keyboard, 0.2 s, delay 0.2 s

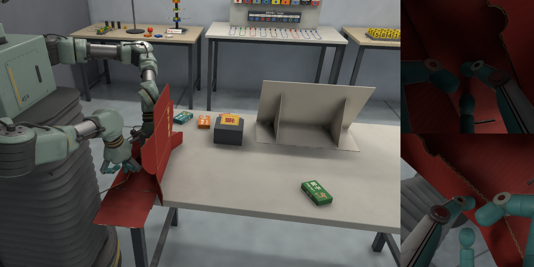R -252 639 846, 5 95 31, 7 31 -95, 12, tips 0 3 146, 17 9 108, -17 9 109. L -171 673 951, 6 92 -40, -100 8 4, 10, tips 0 -1 144, 16 -9 108, -17 -10 109. Base. Camera 1469, 1 50 86, 100 -1 0

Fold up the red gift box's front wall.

R> z9 thumb 0 -1 0 L> z16 thumb 0 0 1
